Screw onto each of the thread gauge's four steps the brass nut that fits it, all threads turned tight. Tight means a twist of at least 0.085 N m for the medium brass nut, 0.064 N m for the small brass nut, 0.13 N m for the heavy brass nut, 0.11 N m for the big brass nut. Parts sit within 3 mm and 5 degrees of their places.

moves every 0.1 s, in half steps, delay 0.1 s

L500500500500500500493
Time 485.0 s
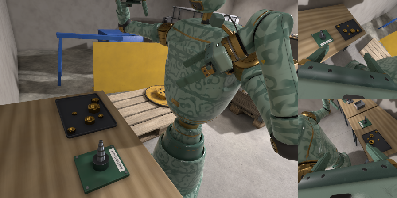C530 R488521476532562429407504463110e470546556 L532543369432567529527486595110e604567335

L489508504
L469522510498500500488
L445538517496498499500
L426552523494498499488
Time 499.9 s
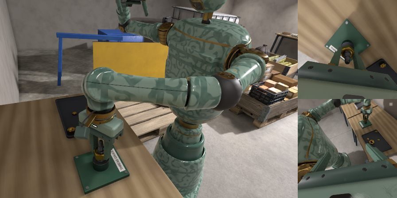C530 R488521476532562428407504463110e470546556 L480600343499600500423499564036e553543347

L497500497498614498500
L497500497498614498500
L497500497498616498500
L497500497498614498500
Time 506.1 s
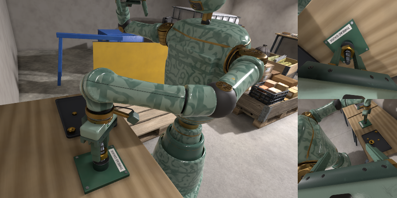C530 R488521476532562429407504463110e470546556 L480601343500600500453500412036e552549347

L500498498500614498500
L500498498500614498500
L500498498500614498500
L500498498500616498500
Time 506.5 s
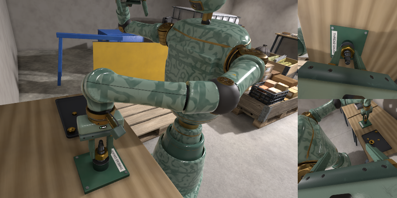C530 R488521476532562429407504462110e470546556 L480601343499600500403499475036e553546347

L500498498501614496500
L498498498501614496500
L498498498498614498500
L498498498498614498500
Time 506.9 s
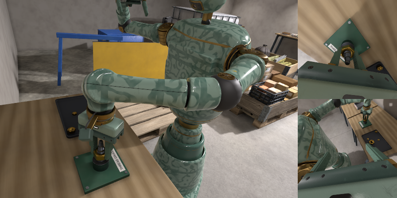C530 R488521476532562429407504462110e470546556 L480601343499600501417499555036e553543347

L498498498498614498500
L498498498498614498500
L497496497498614498500
L497496497498616498500
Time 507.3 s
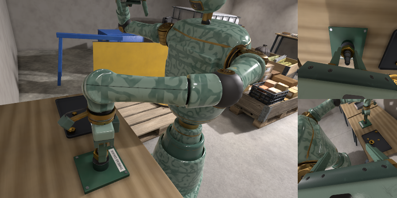C530 R488521476532562429407504462110e470546556 L480601343500600501485499599036e552540347

L497496497498614500500
L496496499500616500500
L496496499500616498500
L498496500498614498500
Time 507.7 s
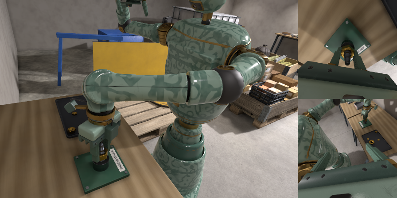C530 R488521476532562429407504463110e470546556 L480602343500600501555500583036e552539347

L498496500500614498500
L498496500500616498500
L498496500498606498500
L498496500498568498500
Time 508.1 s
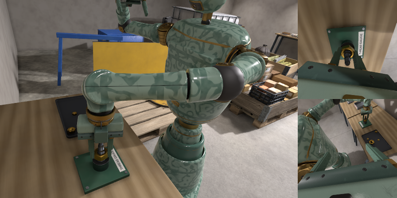C530 R488521476532562429407504463110e470546556 L480602343500600501600500505036e552537347

hold
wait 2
L500500500500500500500
hold
hold
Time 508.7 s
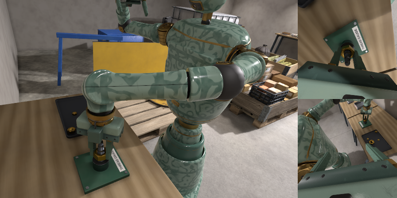C530 R488521476532562429407504463110e470546556 L480602343499600501599501484036e552537347

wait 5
L500498500498488498514
L498496500498470498500
L498496500500436500500
L502498500500404502500
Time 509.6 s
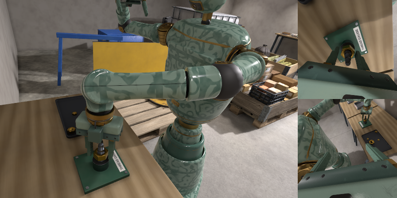C530 R488521476532562429407504463110e470546556 L480601343500600500600500500050e551537348

L502498500500390502500
L502500500500386502500
L500500500500386502500
L502500500500386502500
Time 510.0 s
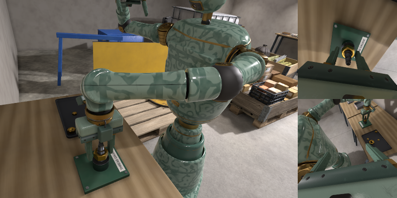C530 R488521476532562429407504463110e470546556 L480601342500600500570500572050e552538348

L502498500500384502500
L502498502500386502500
L500500500500386500500
L500500500500384500500
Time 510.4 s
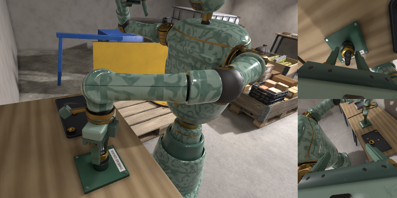C530 R488521476532562429407504463110e470546556 L480601343500600500494500600050e552540347

L502500500498386502500
L502498502498386502500
L502498500500386502500
L500500500500386502500
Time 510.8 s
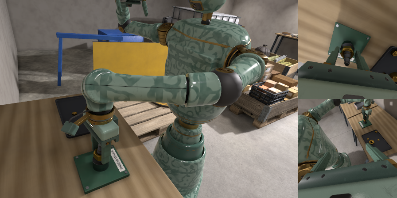C530 R488521476532562429407504462110e470546556 L480601343500600500422500562050e552541347

L500500500500386500500
L500498502500386500500
L502500500500386502500
L502500500498386502500e502520498
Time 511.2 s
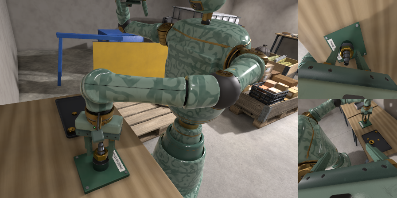C530 R488521476532562429407504463110e470546556 L480601343500600500401500483050e552543347

L502500500498386500500
L502500502500384502500
L502498502500386502500
L502498500500386502500
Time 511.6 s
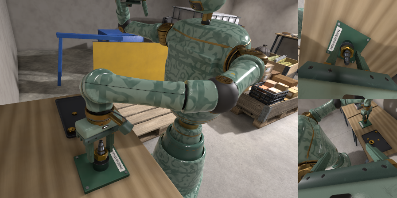C530 R488521476532562429407504463110e470546556 L480601343500600500446500416050e552547347

L500500500500386500500
L500500500500390500500
L500498500498420500500
L502498502498454500480
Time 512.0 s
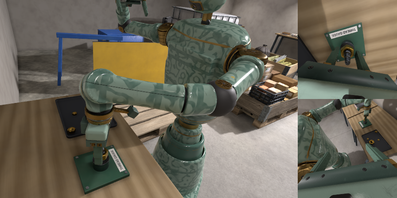C530 R488521476532562429407504463110e470546556 L480601342500600500523500403050e552549348

hold
L502498500500502502500
L502498500502524500500
L502498500502548500500
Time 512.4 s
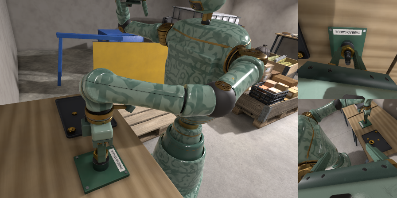C530 R488521475532562429407504462110e470546556 L480601342500600500532500405036e552549348

L500498500500576500492
L500498500500600500500
L500498500500614498500
L500498500500614498500
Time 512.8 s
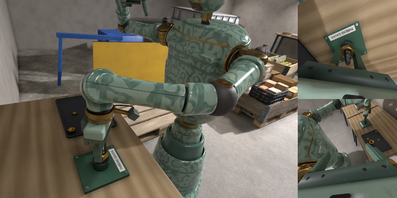C530 R488521476532562429407504462110e470546556 L480601343500600500473500404036e552547347

L500498498500614498500
L500498498500614498500
L500498498500614498500
L500498498501614496500
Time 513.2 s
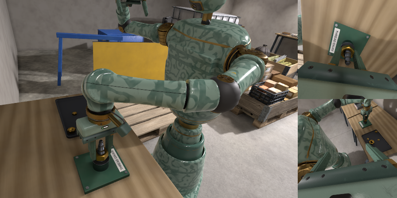C530 R488521476532562429407504462110e470546556 L480601343499600500410499456036e553544347

L500498498501614496500
L498498498500614498500
L498496498500616498500
L498496498498612498500
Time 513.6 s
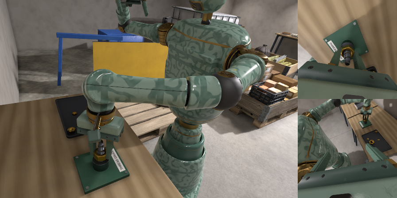C530 R488521476532562429407504462110e470546556 L480602343499600500404499528036e553542347

L498496498498612498500
L498496498498614498500
L497496497498614498500
L497496497498614498500
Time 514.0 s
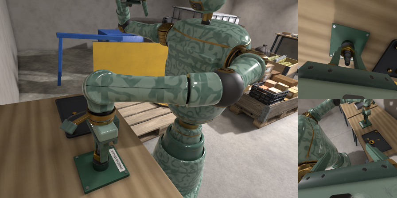C530 R488521476532562429407504462110e470546556 L480602343499600501465499594036e552540347

L497496497498616498500
L497496497498614500500
L497496497500612500500
L496496499500616498500
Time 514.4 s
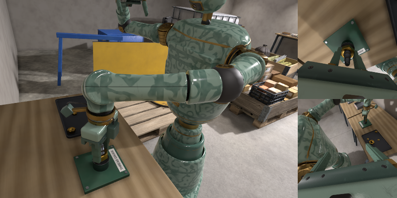C530 R488521476532562429407504462110e470546556 L480602343500600501546500589036e552538347

L496496499500616498500
L496496499500616498500
L498496500500614498500
L498496500500606498500
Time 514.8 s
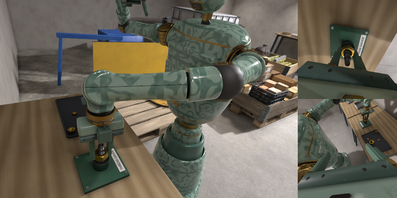C530 R488521476532562429407504462110e470546556 L480602343500600501597500525036e552536348

L498496500498568498500
L498496500498526498500
hold
hold
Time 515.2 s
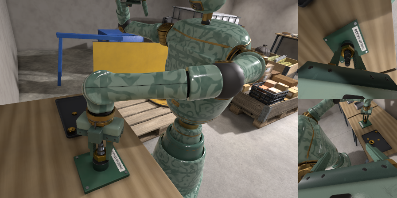C530 R488521475532562429407504463110e470546556 L480602343500600501599501484036e552536348

L500500500500500500500
hold
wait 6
L500498500500498500514
L500498500498486500500
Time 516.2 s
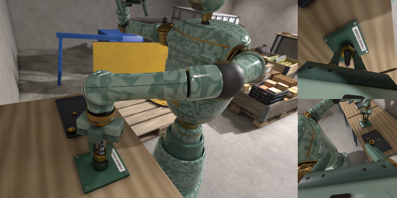C530 R488521476532562429407504463110e470546556 L480602343499600501599501484050e552536348

L498496500498470500500
L500496500500436500500
L502496500500406500500
L502498500500388502500
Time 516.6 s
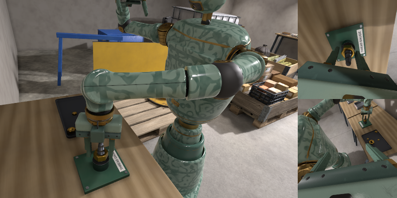C530 R488521476532562429407504463110e470546556 L480602343500600500596500528050e551536348

L500500500500388502500
L500500500500386502500
L500498500500384502500
L502500500500384502500
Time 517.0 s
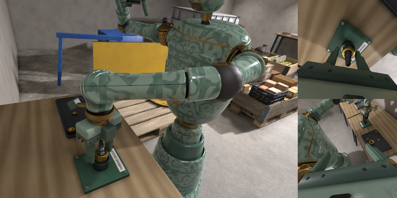C530 R488521476532562429407504463110e470546556 L480602343500600500544500590050e551537348

L502500500500386502500
L502500502500386502500
L502498500500386502500
L500498500500386502500
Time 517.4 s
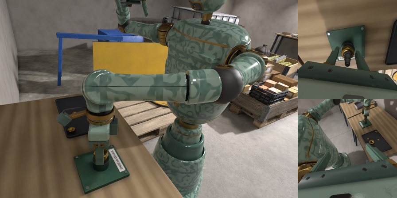C530 R488521476532562429407504463110e470546556 L480602343500600500464500593050e552539347

L500500500500384500500
L502500502500384500500
L502500500498386502500
L502498500498388502500
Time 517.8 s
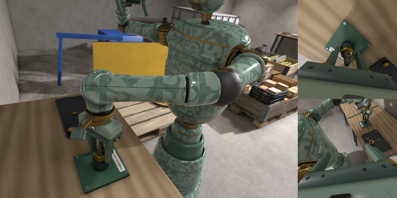C530 R488521476532562429407504463110e470546556 L480602342500600500406500534050e552541347

L502498500500388502500
L500500500500384502500
L500500500500386500500
L500500502500386500500
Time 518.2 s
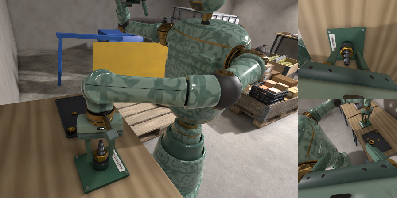C530 R488521475532562429407504463110e470546556 L480602342500600500412500453050e552543347

L502500502500386502500
L502500500498386502500
L502498500500388502500
L502498500500386502500
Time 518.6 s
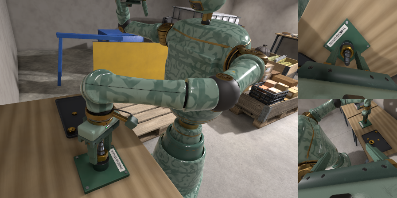C530 R488521476532562429407504463110e470546556 L480602342500600500474500403050e552545347

L502500500500390500500
L502500500500420500500e498516502
L500498502500454500480
hold
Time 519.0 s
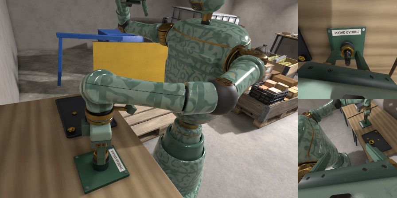C530 R488521476532562429407504463110e470546556 L480602342501600500533500406036e552548347

L500498500500502500500
L500498500500524500500
L500498500500546500492
L500498500500576500500
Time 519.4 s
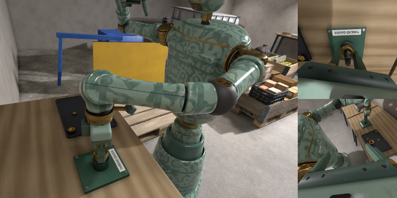C530 R488521476532562429407504462110e470546556 L480602343500600500519500402036e552547347

L500498500500602500500
L500498500500612498500
L500498498500614498500
L500498498500614498500
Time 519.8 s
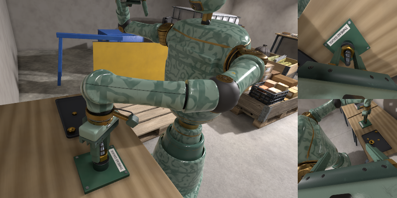C530 R488521476532562429407504462110e470546556 L480602343500600500444500417036e552545347

L500498498500614498500
L500498498500614498500
L500498498500616498500
L498496498500614498500
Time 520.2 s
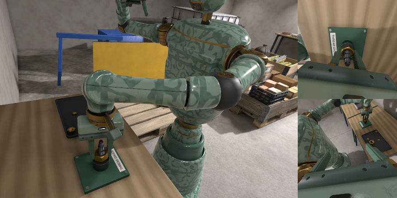C530 R488521476532562429407504463110e470546556 L480602343499600500401499485036e553542347

L498496498500616498500
L498496498498614498500
L498496498498614498500
L498496498498612498500
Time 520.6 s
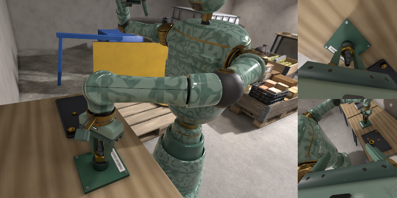C530 R488521476532562429407504462110e470546556 L480602343499600501423499564036e553540347

L498496498498614498500
L498496498498616498500
L497496497498616498500
L497496497498616500500
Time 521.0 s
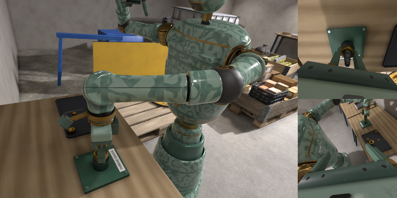C530 R488521476532562429407504463110e470546556 L480602343500600501495499600036e552539347

L497496497498614500500
L497496497498614500500
L497496497500616498500
L496496499498614498500
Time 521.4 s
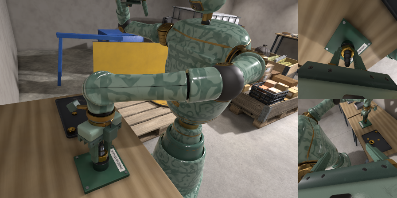C530 R488521476532562429407504463110e470546556 L480603343500600501571500570036e552537348

L498496500498614498500
L498496500500614498500
L498496500500606498500
L498496500498570498500
